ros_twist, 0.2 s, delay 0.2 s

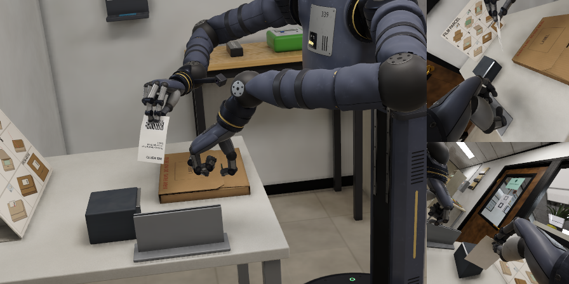R 547 -40 209, 53 51 -68, 51 45 74, 0, tips 14 43 123, 22 53 125, 5 53 124, -10 42 56, -22 42 51. L 479 181 122, -5 4 -100, -80 60 6, 13, tips 17 -27 106, 17 -67 107, 6 -43 74, -10 -40 66, -22 -39 59. Camera 812 1284 616, -27 -90 -34, -94 32 -9

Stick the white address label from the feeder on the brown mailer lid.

right_twist: {linear: {x: -0.108, y: -0.080, z: -0.009}, angular: {x: -0.01, y: -0.01, z: 0.68}}
right_gripper: {position: 0.000}
right_thumb: {thumb_x: 0.000, thumb_y: 0.000, thumb_z: 0.000}
right_index: {index_x: 0.000, index_y: 0.000, index_z: 0.000}
right_middle: {middle_x: 0.000, middle_y: 0.000, middle_z: 0.000}
right_ring: {ring_x: 0.000, ring_y: 0.000, ring_z: 0.000}
right_little: {little_x: 0.000, little_y: 0.000, little_z: 0.000}
left_twist: {linear: {x: 0.001, y: -0.135, z: -0.023}, angular: {x: 0.05, y: 0.03, z: -0.11}}
left_gripper: {position: 0.013}
left_thumb: {thumb_x: 0.000, thumb_y: 0.000, thumb_z: 0.000}
left_index: {index_x: 0.000, index_y: 0.000, index_z: 0.000}
left_middle: {middle_x: 0.000, middle_y: 0.000, middle_z: 0.000}
left_ring: {ring_x: 0.000, ring_y: 0.000, ring_z: 0.000}
left_little: {little_x: 0.000, little_y: 0.000, little_z: 0.000}
